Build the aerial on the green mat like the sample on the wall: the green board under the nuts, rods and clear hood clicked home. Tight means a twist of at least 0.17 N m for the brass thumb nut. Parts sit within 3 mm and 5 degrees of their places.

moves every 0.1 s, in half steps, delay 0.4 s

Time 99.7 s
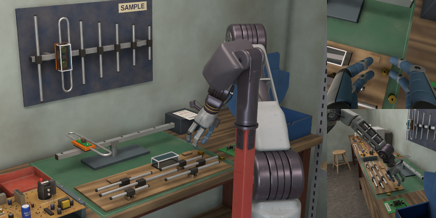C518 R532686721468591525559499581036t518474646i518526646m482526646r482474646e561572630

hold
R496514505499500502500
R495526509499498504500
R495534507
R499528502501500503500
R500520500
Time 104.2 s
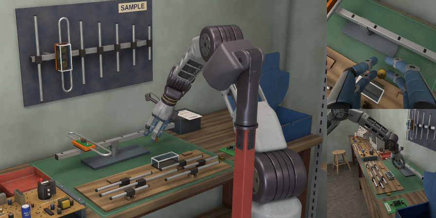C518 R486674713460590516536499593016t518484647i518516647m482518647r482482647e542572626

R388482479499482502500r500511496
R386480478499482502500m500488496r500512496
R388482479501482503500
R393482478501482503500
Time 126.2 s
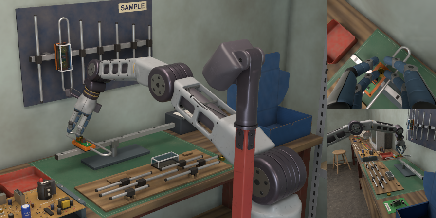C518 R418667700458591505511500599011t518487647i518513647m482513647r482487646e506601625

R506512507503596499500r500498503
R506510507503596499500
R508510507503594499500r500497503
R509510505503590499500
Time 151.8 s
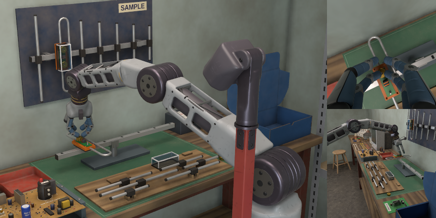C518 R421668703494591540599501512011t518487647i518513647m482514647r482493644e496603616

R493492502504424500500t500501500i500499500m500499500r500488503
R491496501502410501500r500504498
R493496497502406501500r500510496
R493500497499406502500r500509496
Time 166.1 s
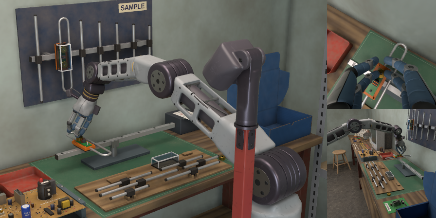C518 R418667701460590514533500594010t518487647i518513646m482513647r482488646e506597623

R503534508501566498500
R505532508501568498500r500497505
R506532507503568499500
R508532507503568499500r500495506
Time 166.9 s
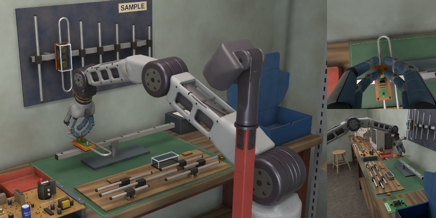C518 R420668702480591536588501547010t518487647i518513646m482513646r482491644e500596616

Rr500488507
Rm500498500r500487507
Rr500485508
Rr500484508
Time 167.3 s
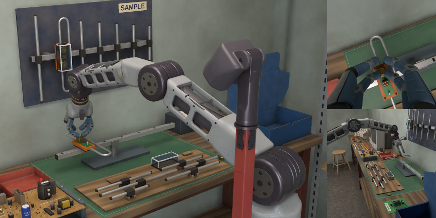C518 R420668702485591539594501533010t518487647i518513646m482514647r482492645e499597616

Rr500483508
Rr500482508
R503534510503516499500r500481508
R505534510503534497500m500498499r500480508
R505534510505534498500r500479508
Rr500478508
Rr500476508
hold
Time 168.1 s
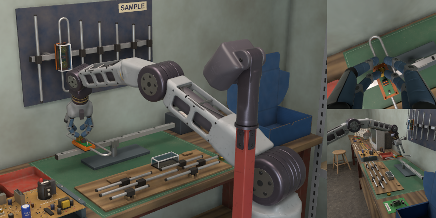C518 R421668702489591539597501523010t518487647i518513646m482513647r482492645e497599616

Rr500475508
Rr500474508
Rr500473509
hold
Rr500472509
R503524510m500499500
R502502507r500471509
R503484508t500497500i500503500m500503500r500468507
R508472507503504499500t500494500i500506500m500507500r500465504
R526470506503506499500t500491500i500509500m500510500r500492497
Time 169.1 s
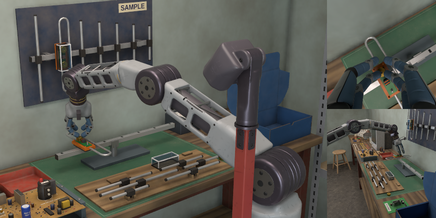C518 R421668702492591541599501517010t518487647i518513646m482513646r482491644e497600615

R558478505502510501500t500493500m500508500r500511495
R590494507500516500500i500505500r500516496
R610502508497520501500r500511497
R619508509497520501500r500506499
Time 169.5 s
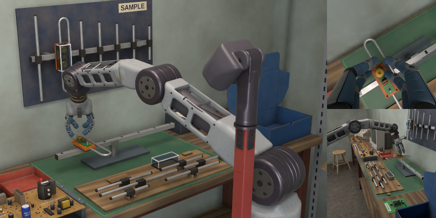C518 R423664703494591541599500515018t518483647i518517646m482516646r482460652e498598615

R623512509497520501500
R623514509498520499500
R624516511498520499500
R622516511497520501500
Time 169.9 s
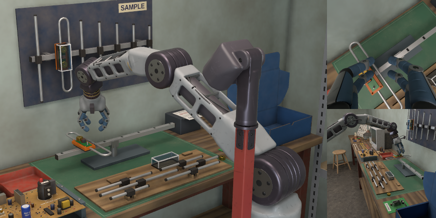C518 R441663705498591541600501504029t518477647i518523646m482522646r482475647e509582614

R622520511497522501500
R620520510498522499500
R620520510498520499500
R620522510497520501500
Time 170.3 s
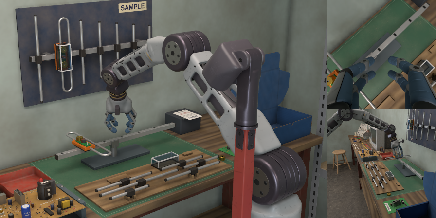C518 R463665706502591540600501492030t518477647i518523646m482523646r482477647e518574613

R620524510497520501500
R620524510497520501500
R620524510498520499500
R620526510499520502500
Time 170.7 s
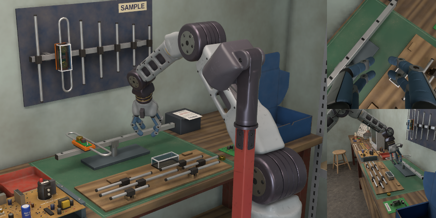C518 R488669708507592538597502478030t518477647i518523646m482523646r482477647e529567614

R620526510499520502500
R620528510497520501500
R618530511498520499500
R616534510498520499500
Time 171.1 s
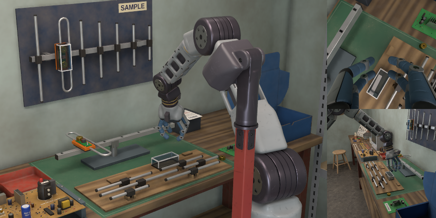C518 R515675710512593535593502463030t518477647i518523646m482523646r482477647e542564617

R610536510499518502500
R595536509499516502500
R571534506500512500500
R544530504500508500500
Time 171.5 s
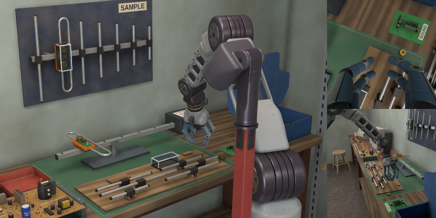C518 R537680712515593533588503452030t518477647i518523646m482523646r482477647e549564620

R519518501
hold
hold
hold
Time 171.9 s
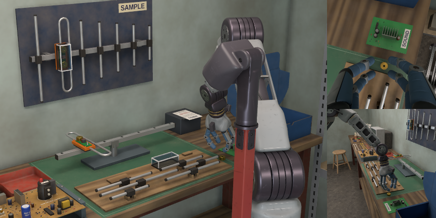C518 R556687713517594530581504442030t518477647i518523646m482523646r482477647e558566624

hold
R497502503501490496500
R495504507503478493500
R493508508505470491500
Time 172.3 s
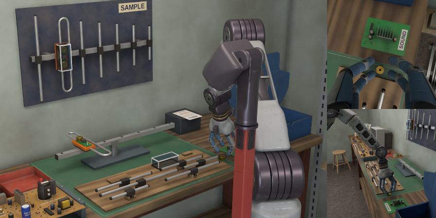C518 R559689714518594530581504441030t518477647i518523646m482523646r482477647e559567625

R495510507507470492500
R496514505505474493500
R498518506504482495500
R499524504
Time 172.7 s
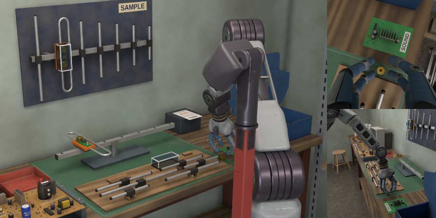C518 R558690715518593533586502449030t518477647i518523646m482523646r482477647e558568625

R500528500
R498518499500498500500
hold
R501504498
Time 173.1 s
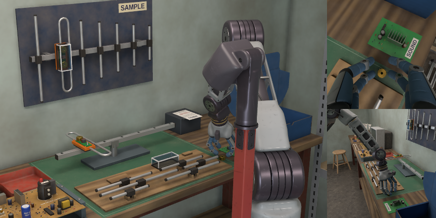C518 R557693716516591539593500463030t518477647i518523646m482523646r482477647e558568626

Rt500502500i500499500m500499500r500501500
Rt500505500i500495500m500495500r500504500
Rt500505500
Rt500504500i500495500m500495500r500504500
Ri500496500m500496500r500504500
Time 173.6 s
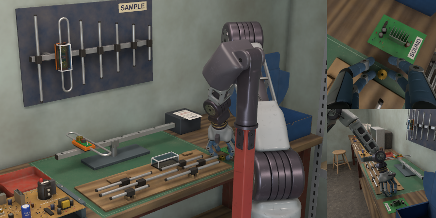C518 R557695716515591540593500464029t518478647i518523646m482523646r482478646e558570628

Rt500503499i500496499m500495499r500504499
Rt500507497i500490496m500488496r500511496
Rt500512495i500484493m500482493r500518493
R500500500t500510495i500485493m500481492r500519492
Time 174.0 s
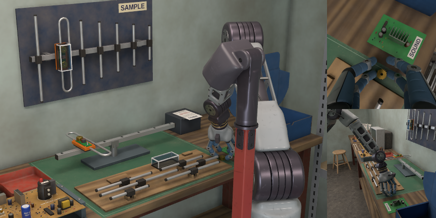C518 R557695716515591539593500464019t518483647i518518646m482519647r482480646e558570627

R500488500t500506497i500491496r500518493
R500474500t500491504i500511505m500498501r500502501
R502468501
R499472502t500493503r500503501
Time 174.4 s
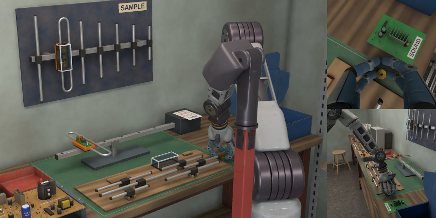C518 R557696716515591539593500464000t518492643i518506642m482518646r482482646e558570628

R500484500m500496500r500504500
Rr500505499
Rm500495499
Rm500494498r500506499
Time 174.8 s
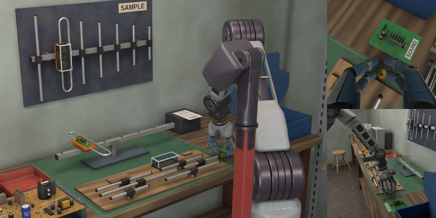C518 R557691716515591539593500464014t518485646i518514646m482519648r482481647e558567625

Rr500506498
R488494498500496500500m500494497
R466484493500486500500m500493497r500507497
R437474486500472500500
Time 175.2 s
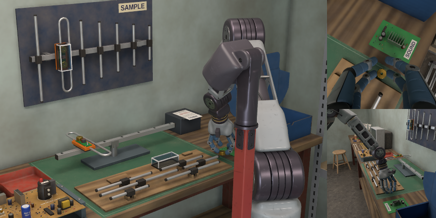C518 R557690716515591539593500464016t518484646i518516646m482519648r482482648e558567625

R414470480502460501500r500507497
R395470477502452501500m500492497r500508497
R390470475502450501500
R387472476502450501500
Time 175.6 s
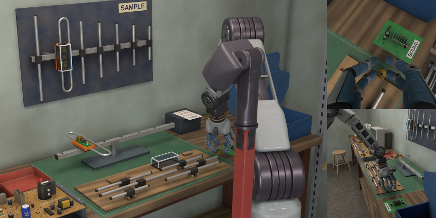C518 R553688715513591540595500470016t518484646i518516646m482518647r482482647e557566624

R388472474502450501500m500491497r500509497
R385476475500448500500
R385476475500448500500
R387476476502448501500m500490497r500510497
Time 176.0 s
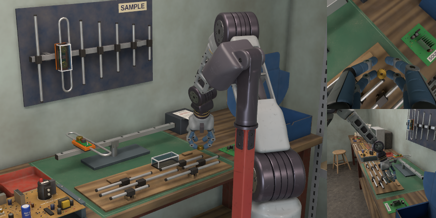C518 R529681710498590544600500506016t518484646i518516646m482518647r482482647e550561616

R388476474501448503500
R387478476501448503500
R386478478501448503500m500489496r500511496
R387478476502448501500
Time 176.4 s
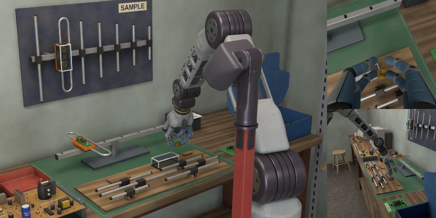C518 R508677705485590541593499537016t518484646i518516646m482518647r482482647e546559613

R387478476502448501500r500512496
R385480475499448502500m500488496
R386480478499448502500
R385480477501448503500r500513496
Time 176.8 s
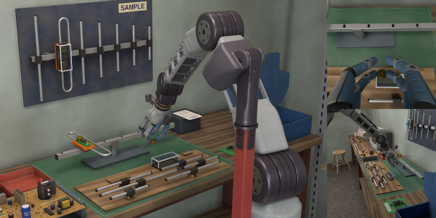C518 R485672700470589534574499567016t518484646i518516646m482518647r482482647e540560611

R385482477501448503500m500487496
R389484477501450503500
R396486480499452502500
R412490483499460502500m500486495r500514495
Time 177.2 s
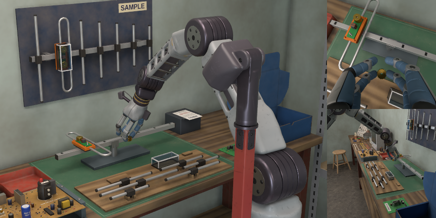C518 R462668695460589522546499589016t518484646i518516646m482518647r482482647e532564612

R434496488499470502500
R459500491501482503500
R482502497
R496500500499498502500m500485494r500515494
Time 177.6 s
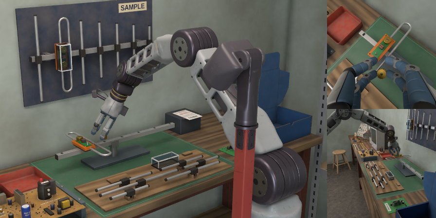C518 R437665690454589506510499599016t518484646i518516646m482518647r482482647e520575616

hold
hold
Rr500516494
Rm500484494
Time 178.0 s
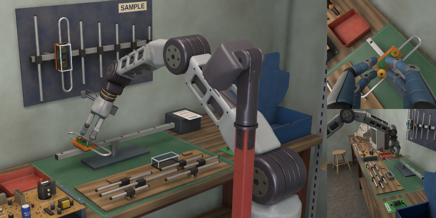C518 R432664689453588502502499600016t518484646i518516646m482518647r482482647e517578617

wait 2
R485504501499500504500
R470508499497500507500r500517493
R472514500497500507500m500483493
R485516499
R496520500
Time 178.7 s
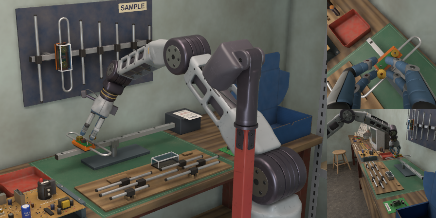C518 R431664689452588502502499600016t518484646i518516646m482517647r482482647e517579618

R498520499500506500500r500518493
R499512502500536500500m500482493
R501504503500568500500
R501500503500578500500
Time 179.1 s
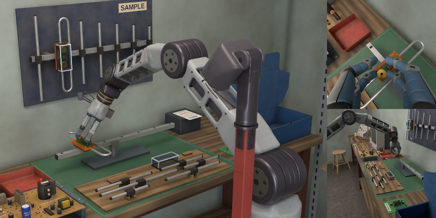C518 R427668689449586501502501600016t518484646i518516646m482517647r482483647e515582619

R501502503500570500500
R502502501501562498500m500482493r500519492
R502502501501556498500
R502502501502552501500m500481493r500520492
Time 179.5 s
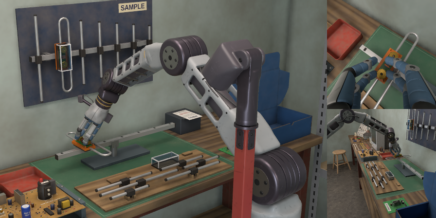C518 R427669690452586518538501593016t518484646i518516646m482517647r482482647e514577614

R502502501502548501500
R502502501500550500500
R504502501499558497500
R504502501501566498500m500480492r500520492
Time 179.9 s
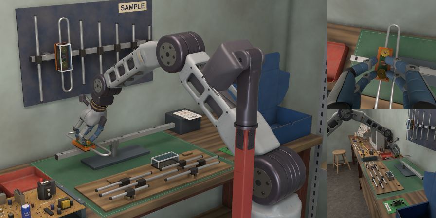C518 R428669691462586534567501574016t518484646i518516646m482517647r482483647e512575610

R504502501501576498500
R504502500500584500500m500479492
R504502500500576500500
R503500499503544499500
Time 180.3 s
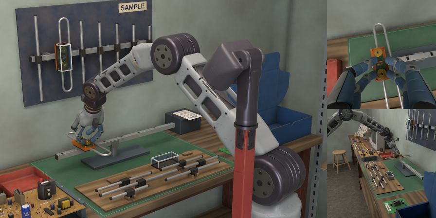C518 R429669691477586545589501545016t518484646i518516646m482518647r482483647e509575606

Rr500521492
R500500500500502500500m500478491
hold
hold
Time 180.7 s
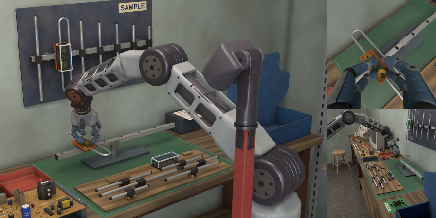C518 R430669691501586551600501495016t518484646i518516646m482518647r482483647e500583605

Rt500498500i500502500m500479491r500520492
Rt500495500i500505500m500483491r500516492
Rt500492500i500508500m500487492r500511493
Rt500490500i500511500m500492493r500506494
Rt500491500i500509500m500496495r500503496
Ri500506500m500498497r500501497
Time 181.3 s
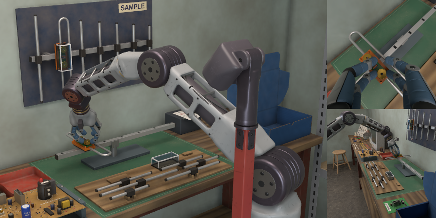C518 R430669691503586551600501493018t518483646i518517646m482518647r482483647e499584605

Rt500498500m500500498r500499498
Rm500501500r500497500
Rm500503501r500495501
Rm500504502r500492503
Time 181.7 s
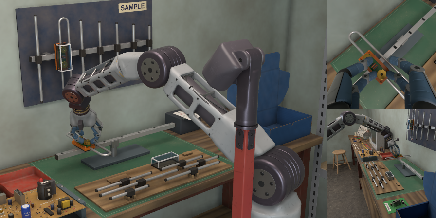C518 R430670692503586551600501493038t518473647i518527646m482518644r482482644e499584605

Rm500506502r500492503
Rm500507502
Rm500506502r500497501
hold
